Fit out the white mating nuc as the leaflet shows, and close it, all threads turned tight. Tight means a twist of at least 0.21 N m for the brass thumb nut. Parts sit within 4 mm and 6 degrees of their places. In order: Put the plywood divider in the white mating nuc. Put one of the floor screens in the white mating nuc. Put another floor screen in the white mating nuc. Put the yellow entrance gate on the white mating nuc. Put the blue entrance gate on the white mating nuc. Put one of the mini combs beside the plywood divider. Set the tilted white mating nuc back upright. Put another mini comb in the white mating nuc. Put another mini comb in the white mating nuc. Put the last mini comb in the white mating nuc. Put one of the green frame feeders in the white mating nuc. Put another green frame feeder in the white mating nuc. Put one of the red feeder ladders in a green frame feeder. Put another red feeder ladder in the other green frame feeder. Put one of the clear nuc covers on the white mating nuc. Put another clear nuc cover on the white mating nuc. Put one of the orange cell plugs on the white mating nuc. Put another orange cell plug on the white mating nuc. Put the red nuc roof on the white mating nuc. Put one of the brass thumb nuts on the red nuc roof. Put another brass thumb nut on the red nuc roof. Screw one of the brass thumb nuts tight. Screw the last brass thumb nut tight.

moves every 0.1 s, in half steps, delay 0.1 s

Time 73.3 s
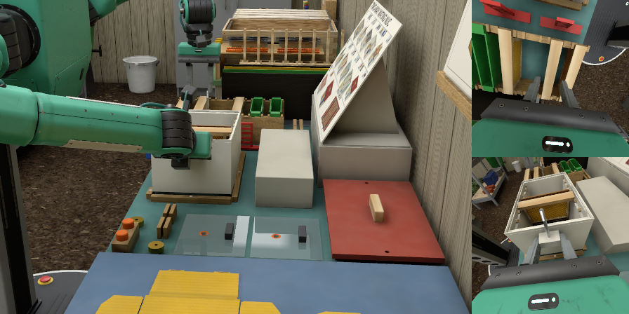C522 R479612542506550586600499494040e401557445 L477609653499600500400499507042e453526739

R497508499503502501500 L497500502
R499508498503500501500
R499508498503500501500
R497508499503502501500
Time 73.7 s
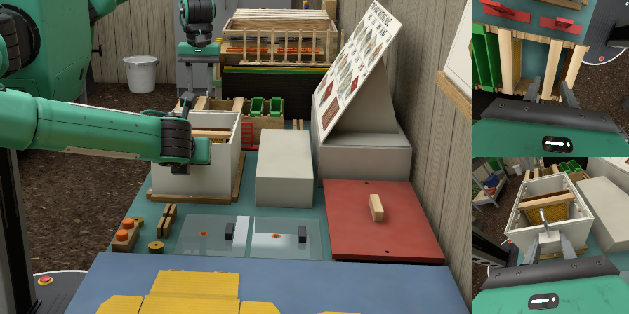C522 R479614541506548588600499494040e401558445 L476609653499600500400499507042e453526739

R497506499502502499500
R497506499502502499500
R499506498502500499500
hold
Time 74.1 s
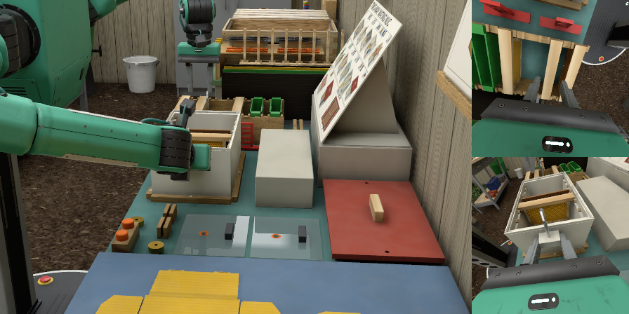C522 R478616541507545589600499493040e401559445 L476609653499600500400499507042e453526739

hold
R498500501500500500516
hold
hold
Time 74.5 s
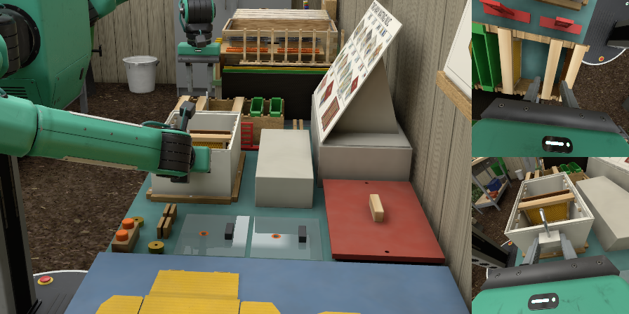C522 R479616541506544589600499493056e401559445 L476609653499600500400499507042e453526739

hold
R497498499
R498494492
R498488480497500499500
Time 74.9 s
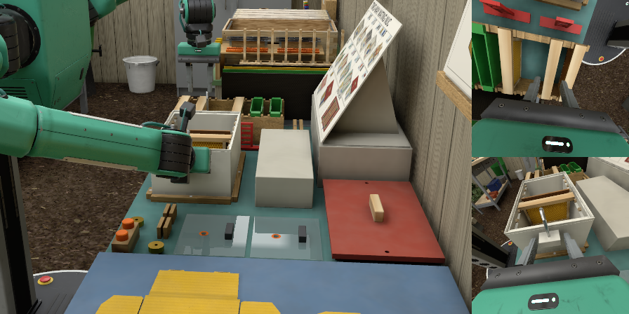C522 R478616540506545589600499493056e401559445 L476609653499600500400499507042e453526739

R499480461493500500500
R503476447487500501500
R514484442472500503500
R527496448454500505500
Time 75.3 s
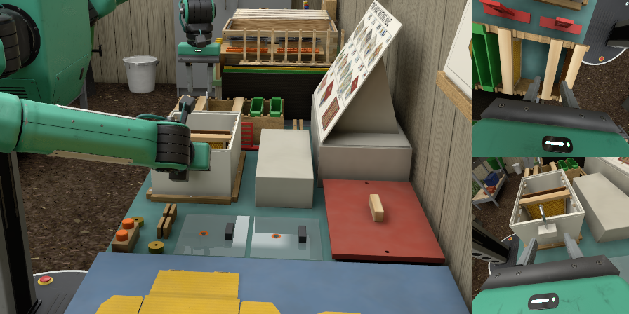C522 R480613530506554584600499493056e396557444 L476609653500600500400500507042e453526739

R536504452445500505500
R537504454442500505478e552468513
R536506452442500505500
R535508450442500505500
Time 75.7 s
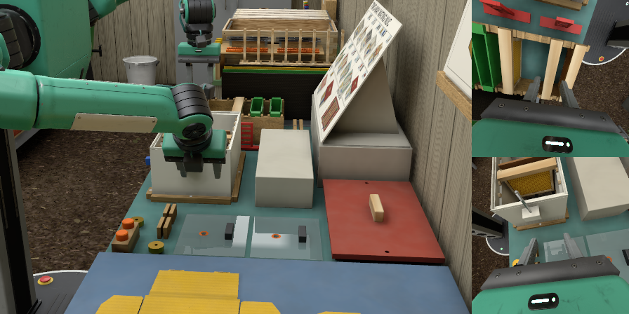C522 R488614519504583555600500493034e405551446 L476610653499600500400499507042e453526739

R536516448442500505500
R539524448442498505500
R537532449447498504500e573468531
R533536454455500504500e565474531
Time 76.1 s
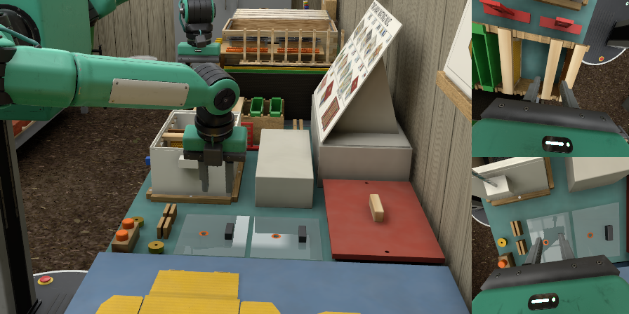C522 R496619508500599517600501493034e419545451 L476610653499600500400499507042e453526739

R522526468468500501500e547486523
R512516481479500501500e530494515
Re517498508
hold
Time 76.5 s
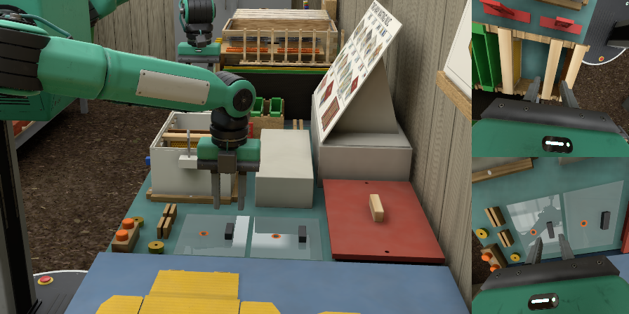C522 R500623503499600501600501492034e425543454 L476609653500600500400500507042e453526739

hold
R498498501
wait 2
L498512501
L499526498
L499540498502502499500
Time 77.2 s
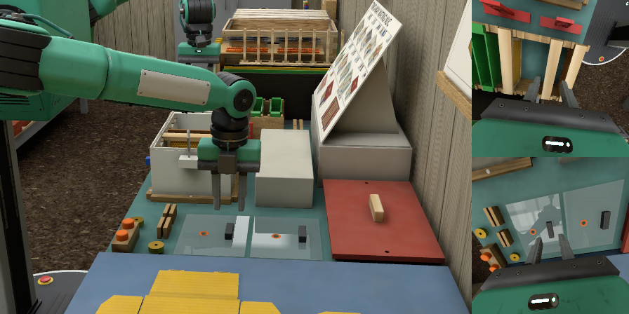C522 R500623503500600501600501493034e425543454 L476611653500600500400500507042e454528739

L499546498
L497536499e515512493
L498520501e509506495
L498508501e505504497
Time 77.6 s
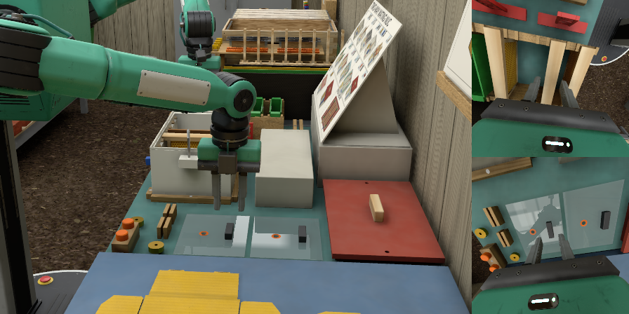C522 R500623503499600501600501493034e425543454 L477619653500600501400500508042e457530737

Le502500499
L498498501
L498498501500500500476
hold
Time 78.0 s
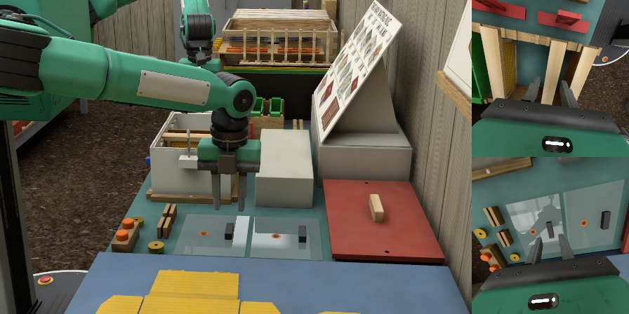C522 R500623503499600501600501493034e425543454 L477620653500600501400500508042e457530737

hold
hold
hold
hold
L498480501
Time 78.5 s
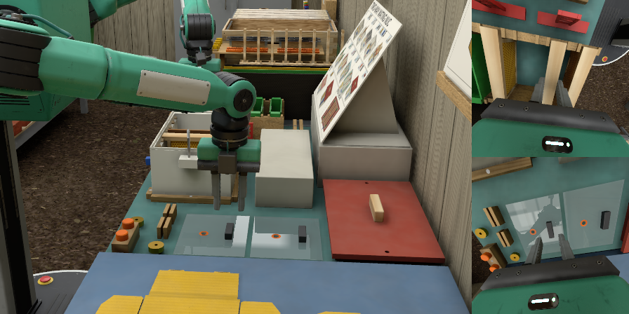C522 R500623503499600501600501493034e425543454 L477620653500600501400500508024e457530737

L498458501
L498424501
L497396499e471458510
L498380497e469450507
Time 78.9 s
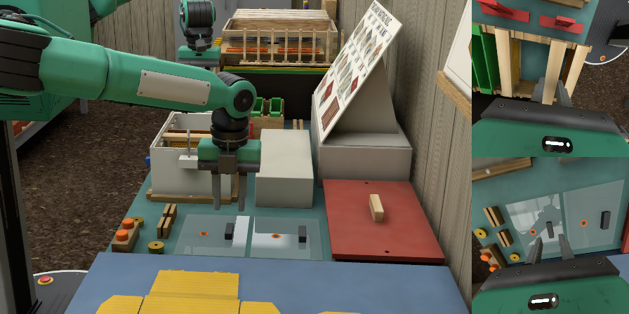C522 R500623503499600501600501493034e425543454 L476606653500600501400500508024e452525739

L500378488500502500500e476448496
L502384464500512500500e497448476
L502398438500522500500e520444448
L503428409500536500500e546450421
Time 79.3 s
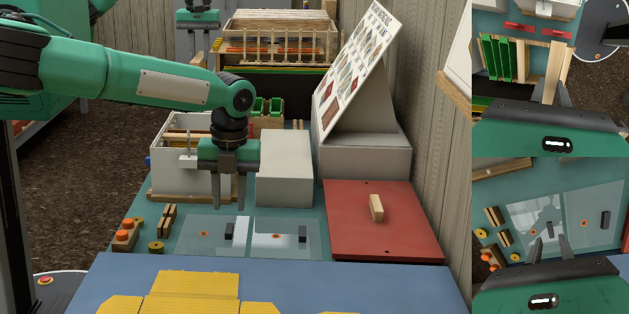C522 R500623503499600501600501493034e425543454 L477582646500600500401500516024e450513734

L504456387500550500500e563462403
L505480378500562500500e572478391
L504494376497570499500e570492387
L505498378497574499500e565502388
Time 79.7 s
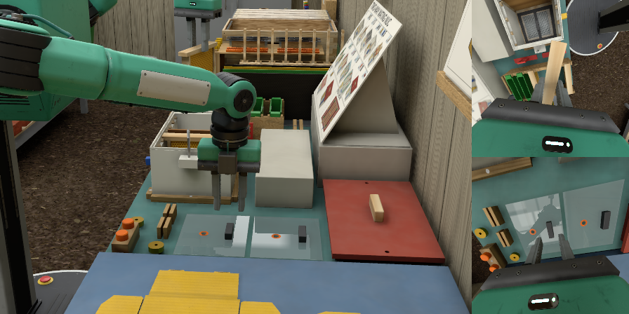C522 R500624503499600501600501493034e425543454 L478576621500600501417499556024e464507712

L504500379499576498500e560510384
L504500379499576498500e555518382
L505500378499576498500e546522383
L505500378497572499500e537524379
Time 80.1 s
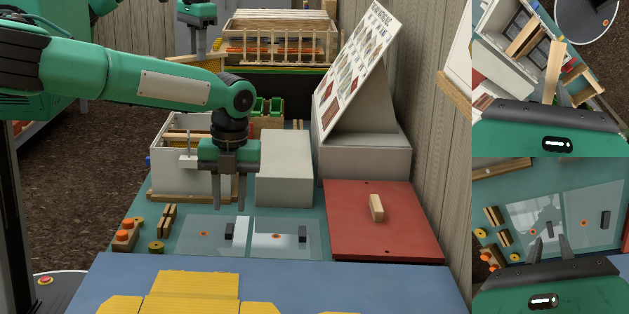C522 R500623503499600501600501493034e425543454 L479576595500600501459499591024e475509687

L505502378499568498500e530526379
L506512379499558498500e522532379
L506530386499548498500e517538385
L503554409499530498500e512544408
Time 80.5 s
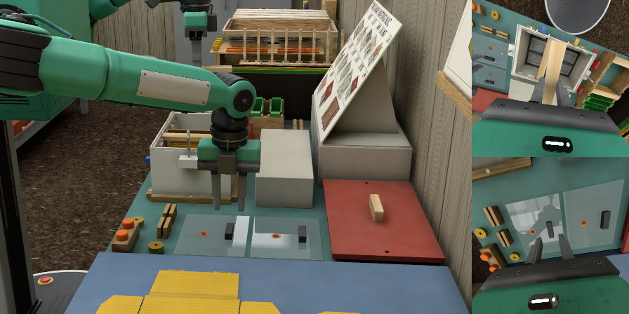C522 R500624503499600501600501493034e425543454 L480579568500600501502499600024e480515661

L503568440499512498500e510544435
L502556473e508534467
L501534495e507522489
L499514503e503510498
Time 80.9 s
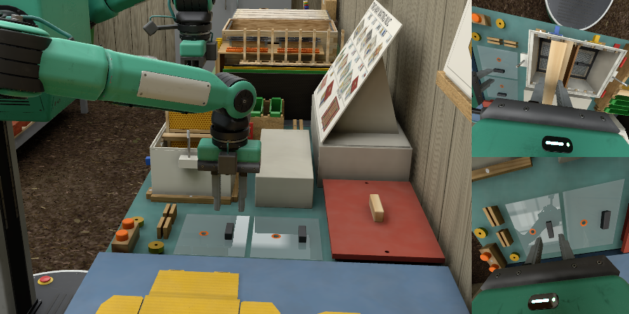C522 R500623503500600501600501493034e425543454 L481590560501600500507500600024e482522653

hold
hold
hold
hold
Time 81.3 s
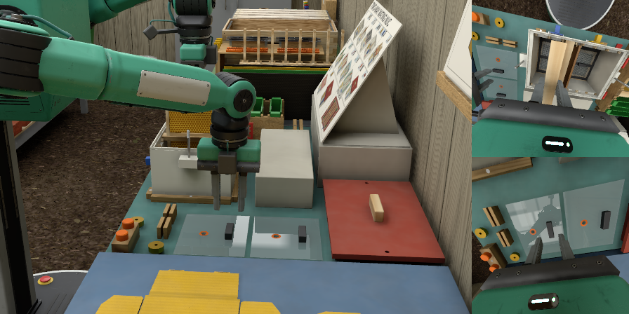C522 R500623503499600501600501493034e425543454 L481591560501600500507500600024e482522652

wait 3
L495508503500502500500
L490522503
L492544502500502496500
L497558502500502493500
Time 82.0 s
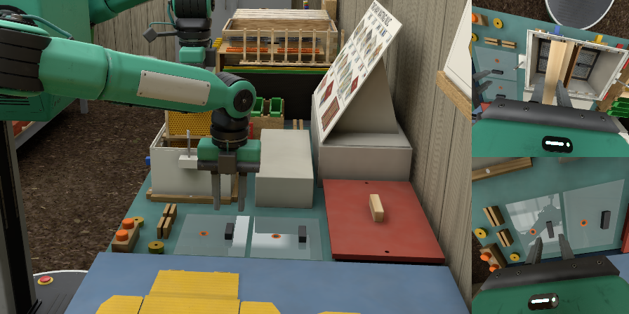C522 R500623503500600501600501493034e425543454 L480594560501600500508500600024e482524652

L497564502499500491500
L499558503498500492500
L498546501
L497532502
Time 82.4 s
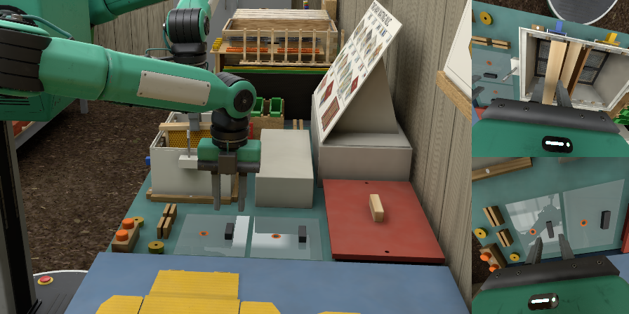C522 R500623503499600501600501493034e425543454 L480607560507600500508500600024e484529650

L492516502
L490506503
L492504502501500506500
L495510503503500512500
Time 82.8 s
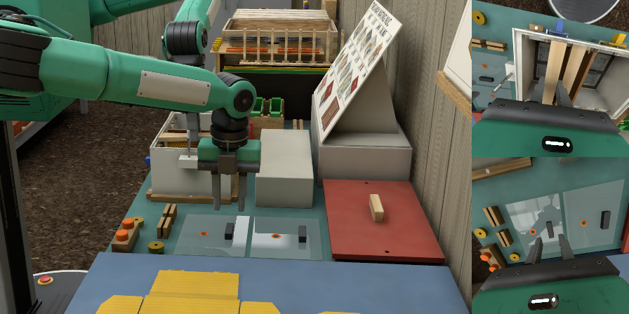C522 R500623503499600501600501493034e425543454 L479611560507600500508500600024e484531650

L497514502502500511500
L499512503e502510496
L499508503e501502497
L501504502
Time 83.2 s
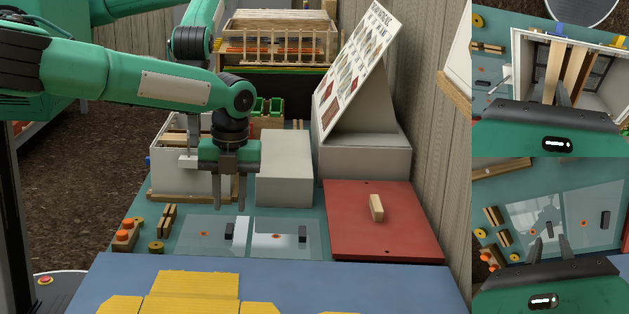C522 R500623503499600501600501493034e425543454 L479614560500600501508499600024e485533650

hold
hold
hold
hold
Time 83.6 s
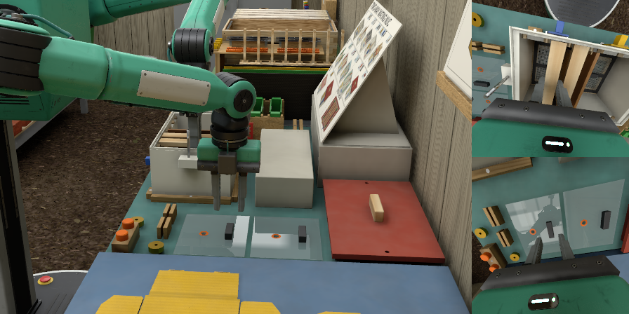C522 R500624503499600501600501493034e425543454 L480614560501600500508500600024e485533650

hold
hold
L498496504
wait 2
L498496504500500500510
L498496504500500500504
L497496507
L497480507
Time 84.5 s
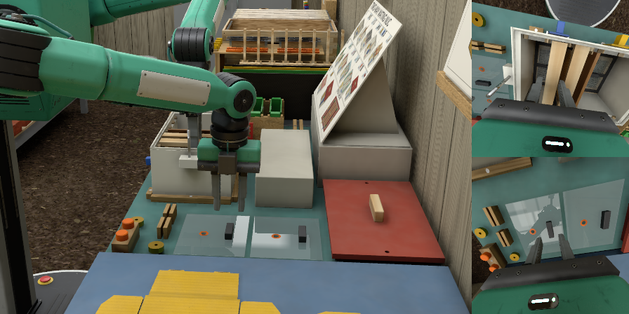C522 R500624503499600501600501493034e425543454 L480614560501600500508500600028e485533650

L498458501500498500500
L498426501500490500500
L500400507500482500500
L505396532500470500500
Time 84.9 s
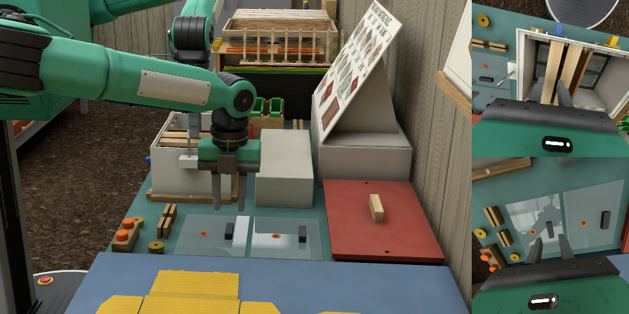C522 R500623503499600501600501493034e425543454 L480603560501600500504500600028e483526652

L513414564500460500514e487446564
L522454594500452500500e492462591
L527492614500446500500e495480604
L528512623498442501500e493492612
